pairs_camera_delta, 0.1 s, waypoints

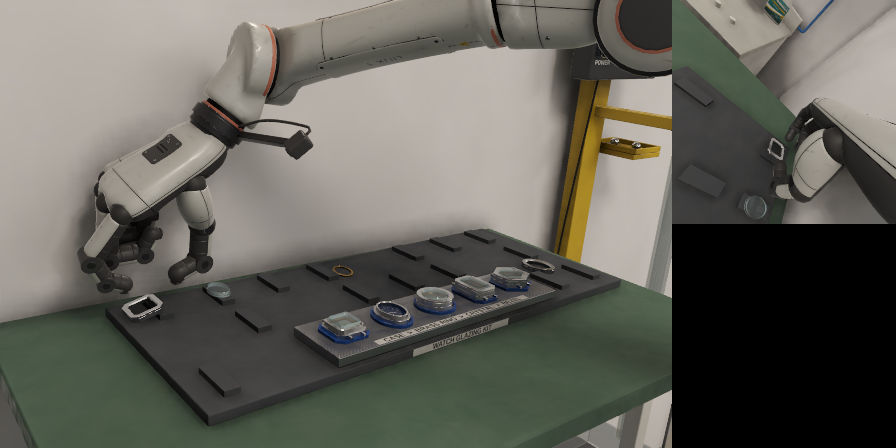R -218 74 813, -15 89 43, -81 14 -58, 25, tips 23 34 155, 24 99 156, 9 62 105, -14 57 93, -30 55 85. Base. Camera 370, 5 -95 -30

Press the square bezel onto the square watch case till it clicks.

position x=+0 y=-3 z=-1 rotation rx=-0.2 ry=+1.5 rz=+0.3 grip=+1 thumb thumb_x=+0 thumb_y=+0 thumb_z=+0 index index_x=+0 index_y=+0 index_z=+0 middle middle_x=+0 middle_y=+0 middle_z=+1 little little_x=+0 little_y=+0 little_z=+0 | base forward=+0 left=+0 turn_left=+0.0
